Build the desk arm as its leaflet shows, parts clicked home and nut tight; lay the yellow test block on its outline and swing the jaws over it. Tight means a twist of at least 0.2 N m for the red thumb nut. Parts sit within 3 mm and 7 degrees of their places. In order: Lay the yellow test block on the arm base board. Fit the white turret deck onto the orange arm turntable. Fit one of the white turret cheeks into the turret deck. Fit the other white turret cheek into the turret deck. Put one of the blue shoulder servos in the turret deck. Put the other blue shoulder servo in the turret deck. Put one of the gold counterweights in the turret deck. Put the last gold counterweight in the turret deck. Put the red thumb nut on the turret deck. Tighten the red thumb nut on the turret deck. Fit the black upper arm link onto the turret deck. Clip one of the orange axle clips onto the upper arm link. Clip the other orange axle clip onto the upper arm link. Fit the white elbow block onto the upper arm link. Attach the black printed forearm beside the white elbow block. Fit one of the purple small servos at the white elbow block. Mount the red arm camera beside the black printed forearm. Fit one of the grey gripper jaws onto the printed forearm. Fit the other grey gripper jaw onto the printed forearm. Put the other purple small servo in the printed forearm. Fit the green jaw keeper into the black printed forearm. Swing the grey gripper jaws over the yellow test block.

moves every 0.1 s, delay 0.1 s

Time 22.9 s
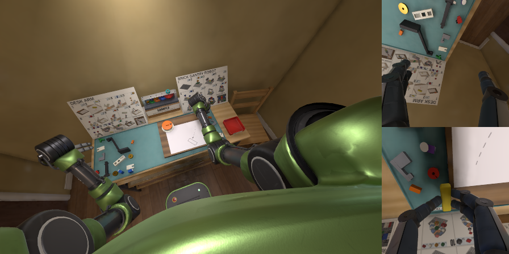C560 R520704389493599511408498462014t500486644i512517646m488516646e538650294 L353656302475589537417499444126t500575645i512426647m488426647e433654240

R471497412499461500500
R470499412500461499500
R471500414501463499500
R474503421501468499500
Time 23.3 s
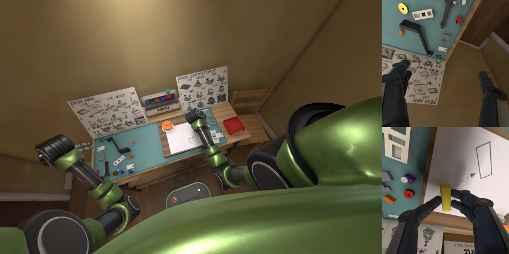C560 R510703362490599507430499428014t500486644i512517646m488516646e546656270 L353656302475589537417499444126t500575645i512426647m488426647e433654240

R479506433501475500500
R486514454501484500500
R492520474
R497518488
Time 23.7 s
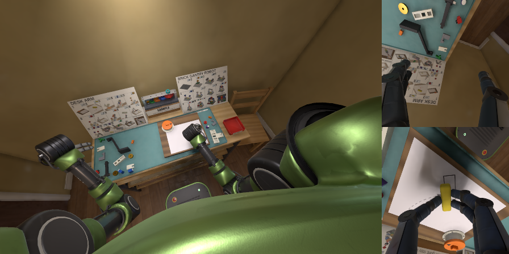C560 R505707346490599507447500415014t500486644i512517646m488516646e553655259 L353656303475589537417499444126t500575645i512426647m488426647e432654241

hold
hold
hold
R501500499
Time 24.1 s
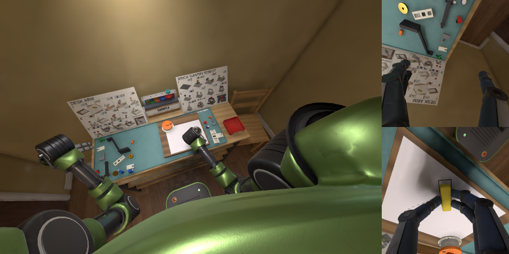C560 R504710344489599506448500414014t500486644i512517646m488516646e554655257 L353656303475589537417499445126t500575645i512426647m488426647e433654240

hold
hold
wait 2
R500500500
hold
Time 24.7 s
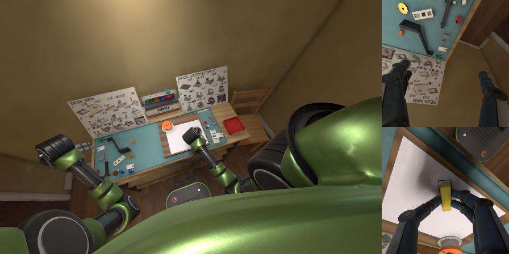C560 R504710344489599506448500415014t500486644i512517646m488516646e554655257 L353656303475589537417499444126t500575645i512426647m488426647e432654240

hold
R501499500
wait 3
R501501500500499500500
R500503500
R500504500
R500505500
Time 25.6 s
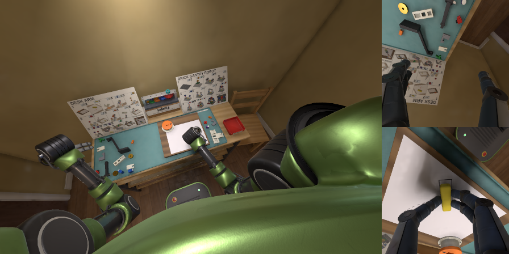C560 R504710345489599506449500414014t500486644i512517646m488516646e554655258 L353656303475589537417499444126t500575645i512426647m488426647e432654240

R501505499
R501505499
R501504499
hold
